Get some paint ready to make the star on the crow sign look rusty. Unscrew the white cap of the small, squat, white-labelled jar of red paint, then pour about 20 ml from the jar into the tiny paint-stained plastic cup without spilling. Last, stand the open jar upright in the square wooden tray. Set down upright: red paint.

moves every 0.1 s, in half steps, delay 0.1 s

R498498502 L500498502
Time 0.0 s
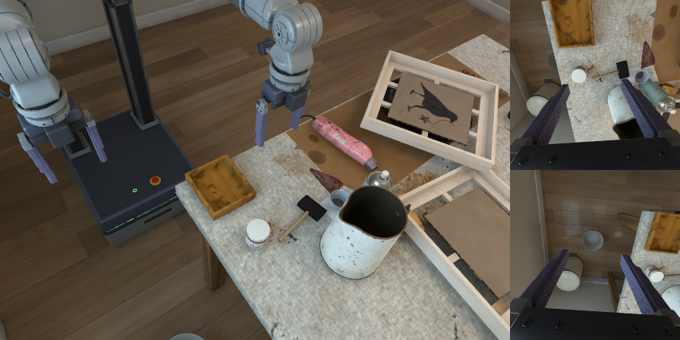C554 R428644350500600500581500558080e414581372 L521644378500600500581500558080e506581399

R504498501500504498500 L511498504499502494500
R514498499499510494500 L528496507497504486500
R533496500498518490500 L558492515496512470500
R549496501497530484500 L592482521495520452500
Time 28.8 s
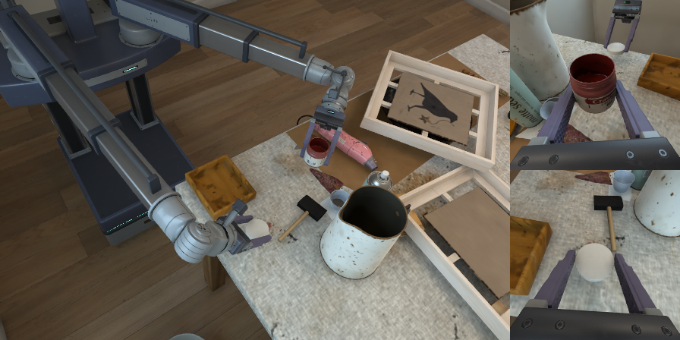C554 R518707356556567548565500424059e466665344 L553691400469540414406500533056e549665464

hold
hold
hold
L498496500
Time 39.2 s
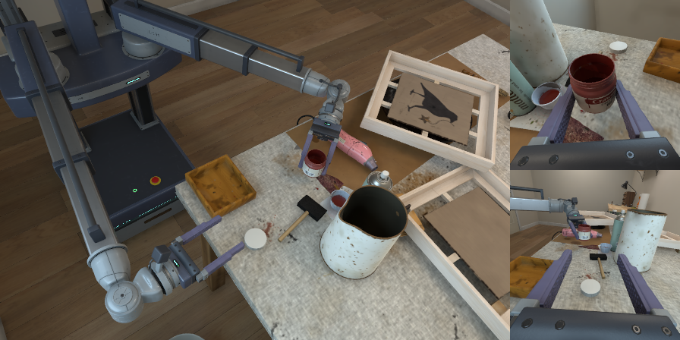C554 R500682341576507565565500424070e439677322 L553703400469541414406500533056e550677464

hold
L484496499500504500500
L465496497500508500500
L435496492500518500500
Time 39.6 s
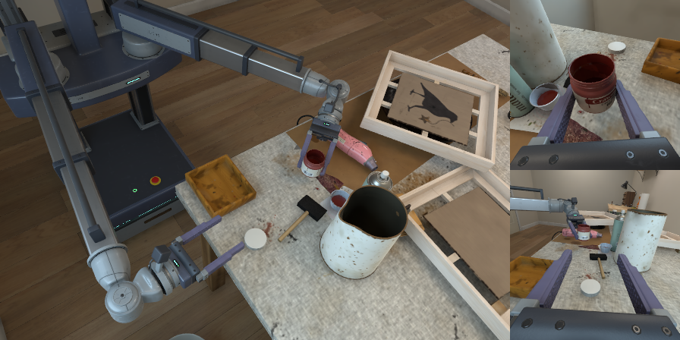C554 R500682341576507565565500424070e439677322 L550703399467541415407500536056e548677463

L414496488500524500500
L397496485500530500500
L389496485500532500500
L391496486500532500500
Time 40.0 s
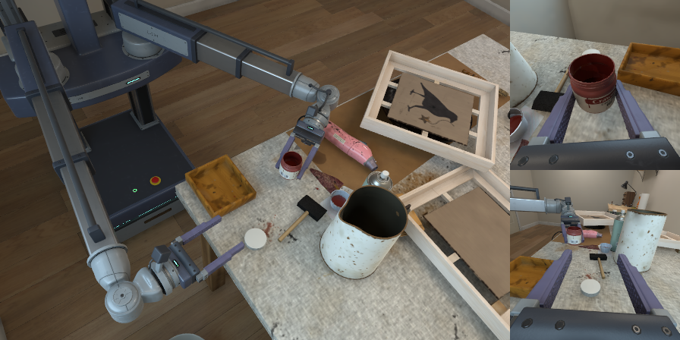C554 R500682341576507565565500424070e439677322 L531703396451541423415500553056e539677457

L391496486500532500500
L391496486500532500500
L389496487500532500500
L392496488500530500500
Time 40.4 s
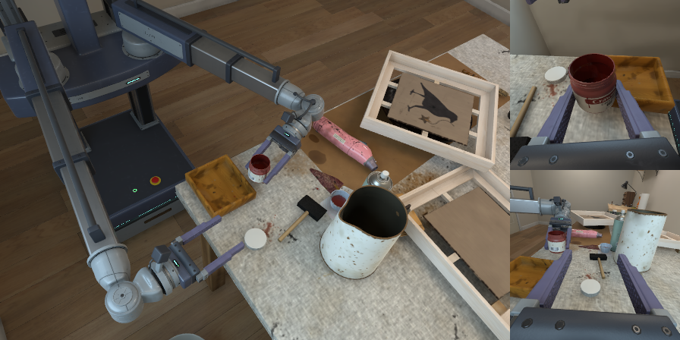C554 R500682341576507565565500424070e439677322 L508703392435541436429500571056e528677447

R500498502 L396496489500530500500
L404496490500528500500
L417496492500526500500
R498496500 L440496493500518500500
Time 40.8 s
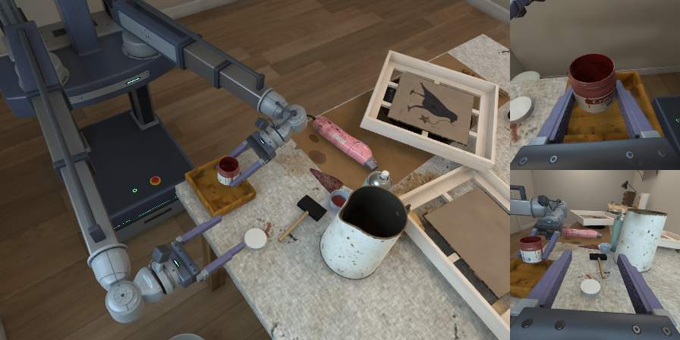C554 R500682341576507565565500424070e440677322 L489703390424541450445500583056e517677438

L463496497500510500500
L482496499
L494496501500502500500
hold
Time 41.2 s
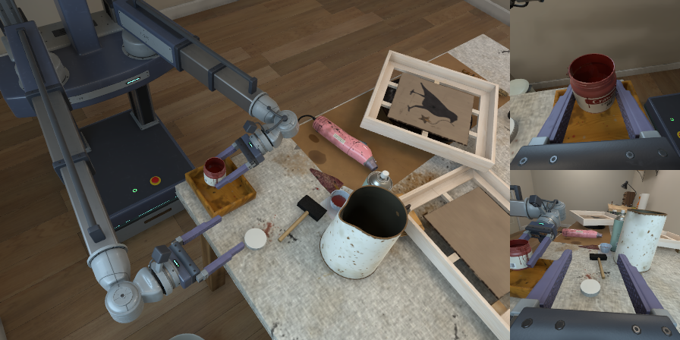C554 R500682341576507565565500424070e440677322 L484703389421541453449500586056e514677436

hold
hold
hold
hold
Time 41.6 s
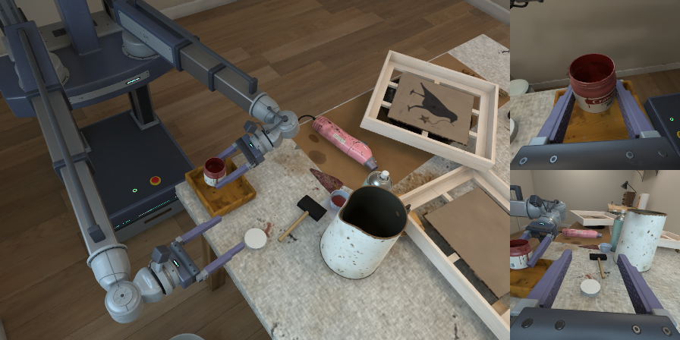C554 R500682341576507565565500424070e439677322 L484703389421541454449500586056e515677435

hold
hold
R500502502 L500502502
R500514502e500518500 L500516502e500518502
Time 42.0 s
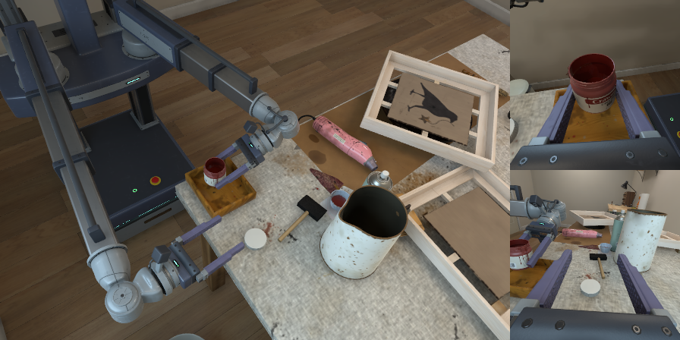C554 R500682341576507565565500424070e440677322 L484703389421541454449500586056e515677435

R498532502e500534500 L500532502e500534500
R498546500e500544500 L498546500e498544500
R498552500e500548500 L498552500e498548500
R500548500e500546500 L498550500e498546500
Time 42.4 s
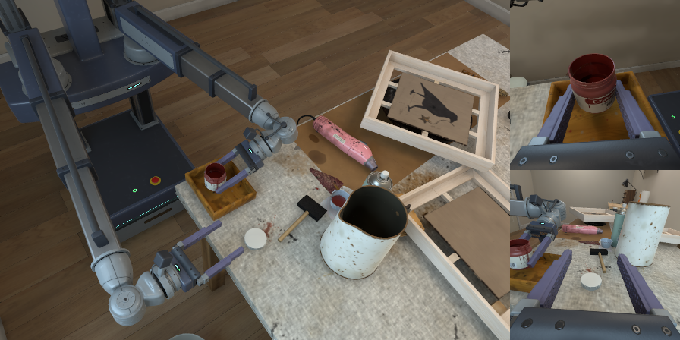C554 R500691341576508565565500424070e440686322 L484712389422541454449500586056e515686435

R498538502e500546500 L498538502e500546502
R498522502e500530500 L498522502e502530502
hold
hold
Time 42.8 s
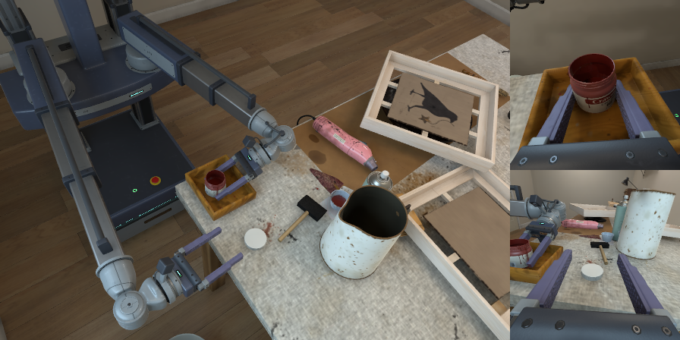C554 R500696341576507565565500424070e440692322 L484717389421540453449500586056e515692436

L500500500
hold
hold
hold
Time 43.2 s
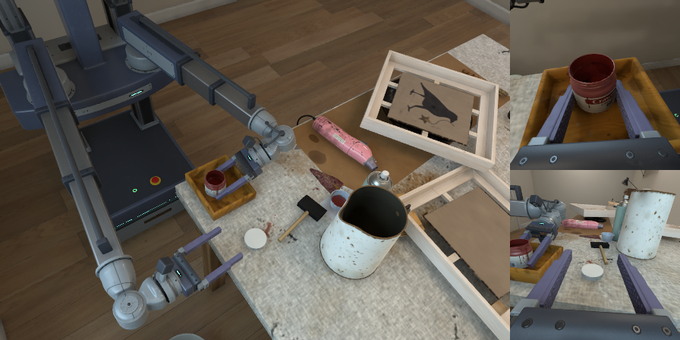C554 R500696341576507565565500424070e439692322 L484717389421540453449500586056e515692436

hold
L500500500500500500513
hold
hold
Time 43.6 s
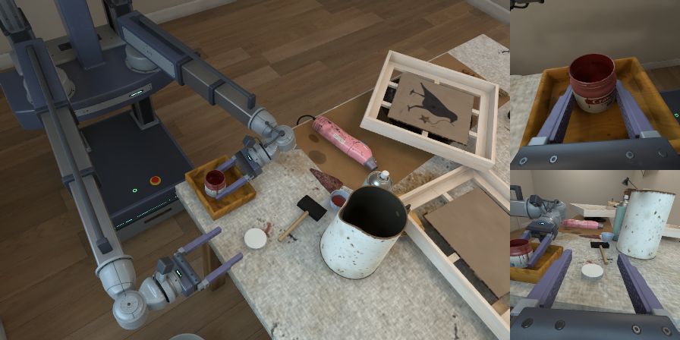C554 R500696341576507565565500424070e440692322 L484717389421540453449500586056e515692436

R500498500
hold
hold
hold
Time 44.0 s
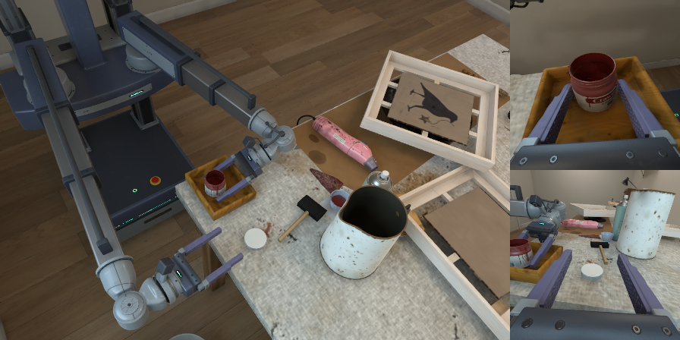C554 R500696341576507565565500424070e440692322 L484717389421541453449500586069e515692435

L501492504498500502500
L505484505497498507500
L518466511492496514500
L534446518488492521500
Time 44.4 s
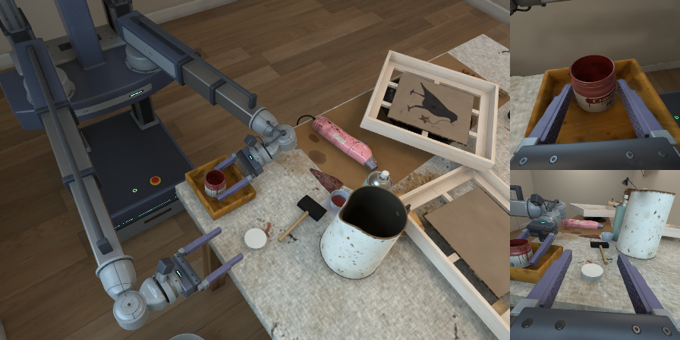C554 R500696341576507565565500424070e440692322 L486714390420536451448500585069e517692437

L550436527483490526500
L562430535483488526500
L568436538484486523500
L571446539485486519500
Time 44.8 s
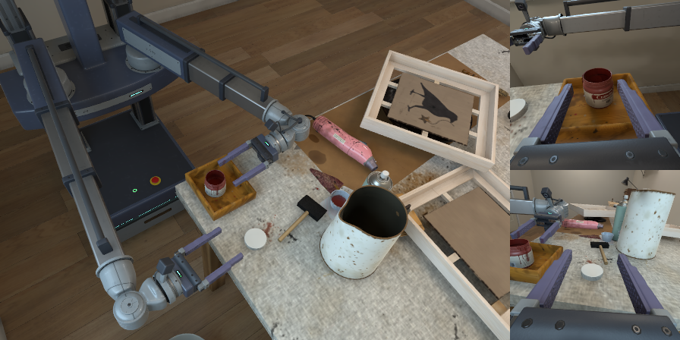C554 R500696341576507565565500424070e440692322 L498702397420516442441500581069e527692448

L561460533489488514500
L545474524494490509500
L525486514
hold
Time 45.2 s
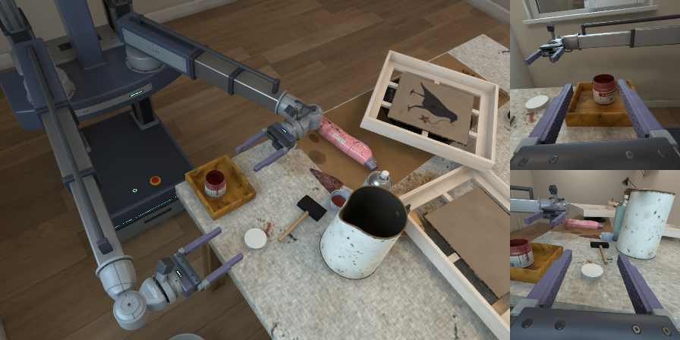C554 R500696341576507565565500424070e440692322 L508697402424507436435500576069e534692455

hold
hold
hold
hold
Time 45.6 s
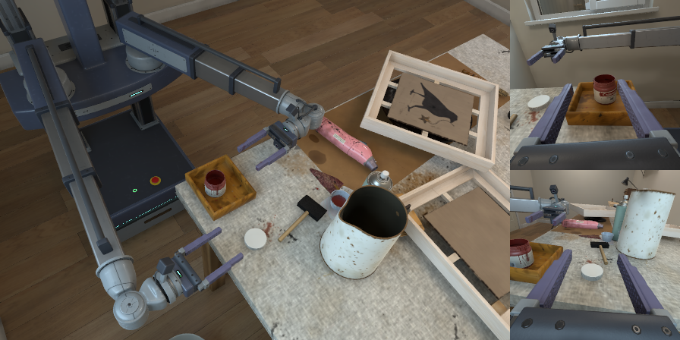C554 R500696341576507565565500424070e440692322 L508696402424507436435500576069e534692455

hold
hold
hold
hold
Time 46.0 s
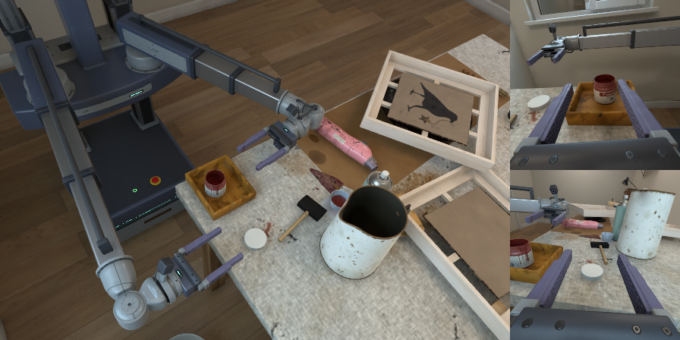C554 R500696341576507565565500424070e440692322 L508696402424507436435500576069e534692455

hold
hold
hold
hold
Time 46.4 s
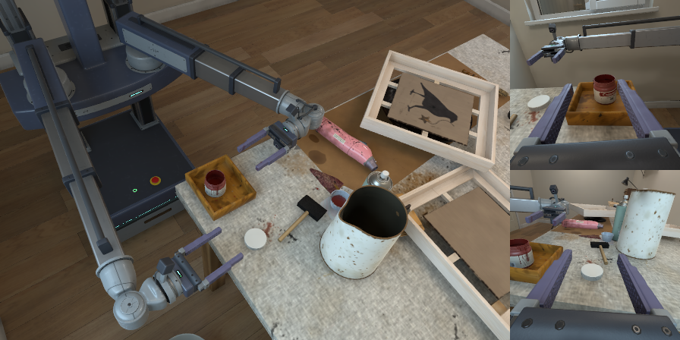C554 R500696341576507565565500424070e440692322 L508696402424507436435500576069e534692455

hold
hold
hold
hold
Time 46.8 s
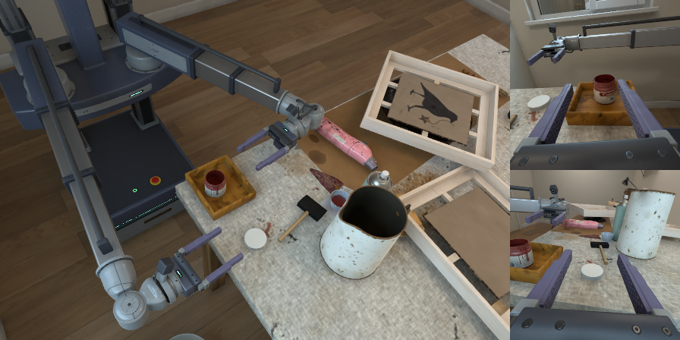C554 R500696341576507565565500424070e440692322 L508696402424507436435500576069e534692455

done
